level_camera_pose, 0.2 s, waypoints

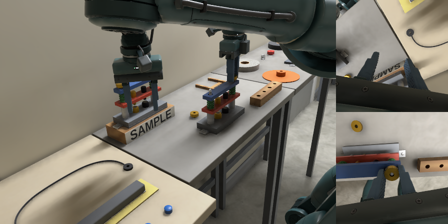R 181 325 867, 0 100 0, 53 0 85, 26. L -85 305 645, 0 100 0, -100 0 -6, 51. Base. Camera 456, -3 45 89, 100 7 0
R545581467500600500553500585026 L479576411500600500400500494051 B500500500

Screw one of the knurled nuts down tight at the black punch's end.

R545581467500600500588500547000
